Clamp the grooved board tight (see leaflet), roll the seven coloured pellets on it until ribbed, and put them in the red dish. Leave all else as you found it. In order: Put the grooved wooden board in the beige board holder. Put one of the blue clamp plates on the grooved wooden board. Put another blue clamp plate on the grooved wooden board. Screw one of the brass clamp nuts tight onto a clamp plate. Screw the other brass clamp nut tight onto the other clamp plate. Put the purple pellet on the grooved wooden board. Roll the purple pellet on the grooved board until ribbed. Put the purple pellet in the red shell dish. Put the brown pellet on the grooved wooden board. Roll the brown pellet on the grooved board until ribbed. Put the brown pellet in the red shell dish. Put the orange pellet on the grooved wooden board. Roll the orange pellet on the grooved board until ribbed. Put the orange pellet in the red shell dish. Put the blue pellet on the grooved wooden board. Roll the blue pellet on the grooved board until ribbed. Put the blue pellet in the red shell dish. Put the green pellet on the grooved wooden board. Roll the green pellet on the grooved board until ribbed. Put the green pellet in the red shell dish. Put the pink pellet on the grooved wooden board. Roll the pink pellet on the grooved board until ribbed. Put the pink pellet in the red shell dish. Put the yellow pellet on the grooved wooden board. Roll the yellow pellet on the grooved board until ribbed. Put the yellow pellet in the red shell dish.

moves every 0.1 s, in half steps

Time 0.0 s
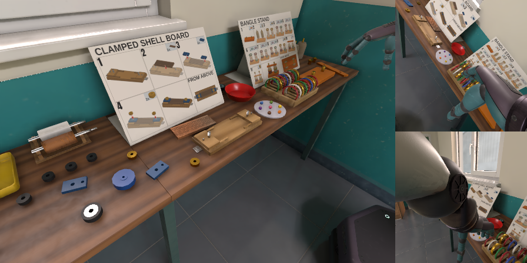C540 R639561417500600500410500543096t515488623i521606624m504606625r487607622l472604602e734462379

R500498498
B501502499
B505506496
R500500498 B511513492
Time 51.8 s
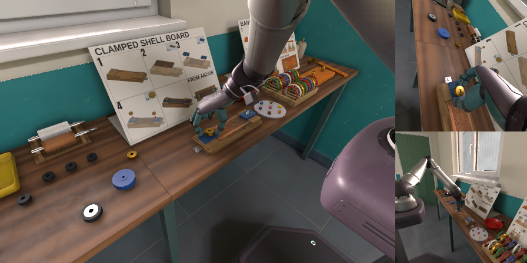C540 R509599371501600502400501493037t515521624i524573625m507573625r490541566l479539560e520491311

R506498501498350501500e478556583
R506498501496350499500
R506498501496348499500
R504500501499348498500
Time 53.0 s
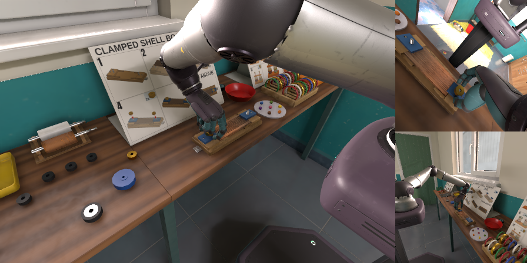C540 R510599371499600500587501450034t515522624i524572625m507571625r490541566l479539560e513509308

Rt500505500i500495500m500496500
Rt501509498i500497499m499497499r500500499l500500499
Rt502520493i499493497m499493496r500500497l500500497
Rt503530488i498487496m499486494
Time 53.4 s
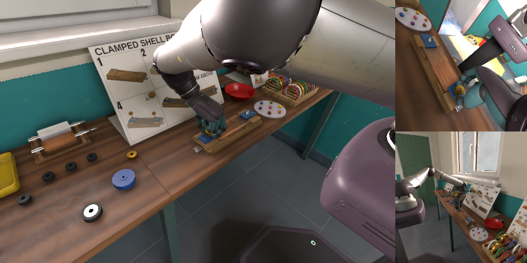C540 R509599371500600500595500468021t515529624i524565624m506565625r490541565l479539559e513509304

Rt503528489r500500497l501500497
R504498499500500500500t503528489i498486496m500486494r500500497l501501497
hold
Rt502528489r500500497l500500498
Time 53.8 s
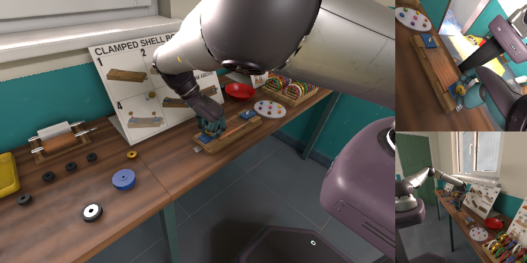C540 R509599371500600500595500468019t516530624i524564625m506564624r490540562l479540555e513509304

Rt502528489i498488496m499487495r500500497l500500498
hold
R502498499500502500500t502526490i498489496m499489495r500501497l500501498
R504498499500538500500t501525491i499489497m500489496
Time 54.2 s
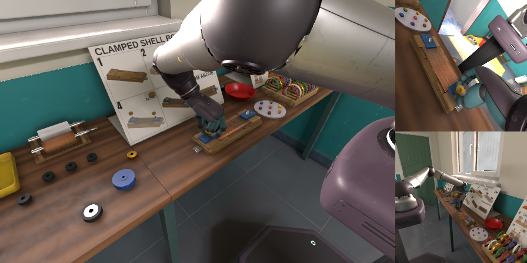C540 R509599371500600500595500468019t516530624i523564625m506564624r490541558l479540552e513509304

R504498499500584500500i499490497
R504500501500626502500t501524491r499501499l500501499
R504500501500644502500i498492497
R502498499500650502500t503522492m499490495r499501499l500501499
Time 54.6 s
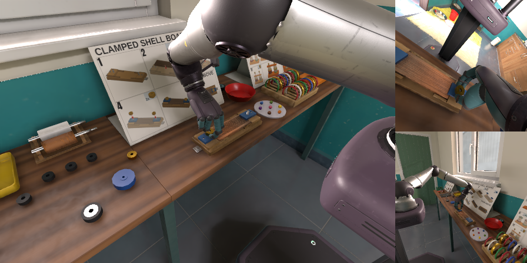C540 R510599372500600501555501416019t513530624i524563624m507564625r490542557l478541551e513509315

R502498499498652501500i498493498m499490496r500501499e513478559
R502498499498652501500
R502498499500652502500
R500498498500652502500t504523492i499491497m500489496r500501500
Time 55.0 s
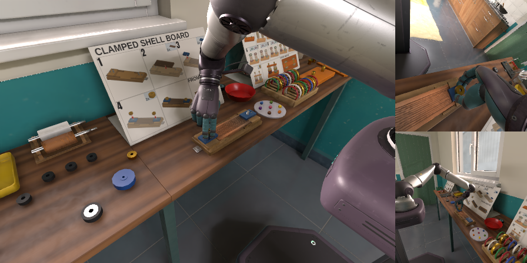C540 R510599371501600501472501404019t514530624i523563625m506564625r490542556l478542551e515505323

R500498498500652502500e518452486
R500498500500652502500
R500498500501652502500e516452442
R500498498501652502500
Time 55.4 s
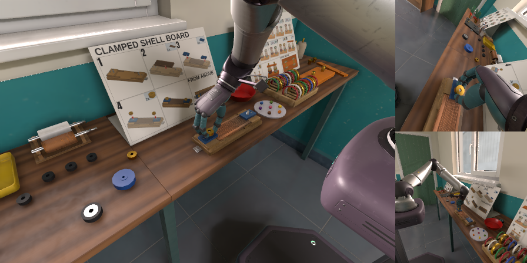C540 R510599371501600500409501458019t515530624i524563624m507564625r490543556l478542551e518496319

R502498499501652502500e519454402
R502498500501652502500
R502498500502652500500e532462374
R502498500502652500500
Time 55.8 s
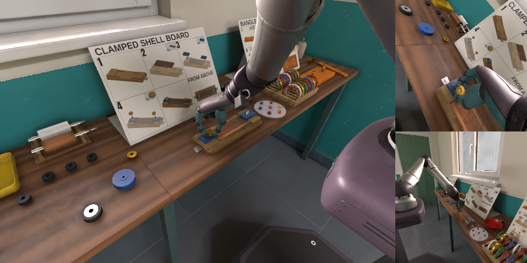C540 R510599371500600500409500542019t515529624i524563624m507564625r490543556l478542551e522489303

R502498500502652500500
R502498500502650500500
R502498500502648500500
R502498500502646500500
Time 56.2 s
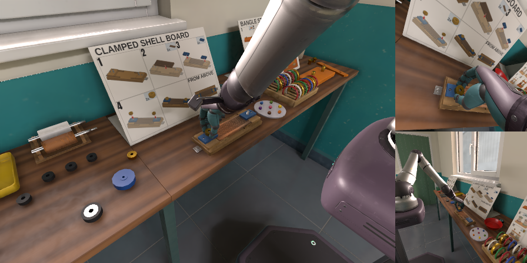C540 R510599371499600500471500596019t515529624i524563624m507564625r490543556l478542551e530480292

R502498500502648500500e511474550
R502498500500650498500
R502498500499652498500
R502498500499652498500
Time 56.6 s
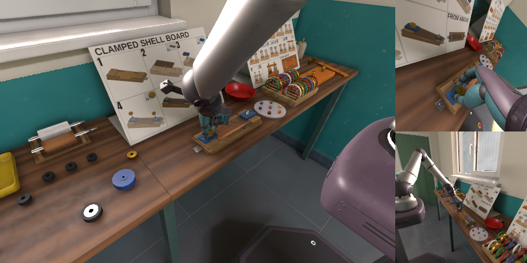C540 R509599371499600501553500585019t515529624i524563624m507564625r490543556l478542551e530477300

R502498500498652500500t502523492i498493498m499491496
R502498500498652500500
R502498500498652500500
R504498499498650500500
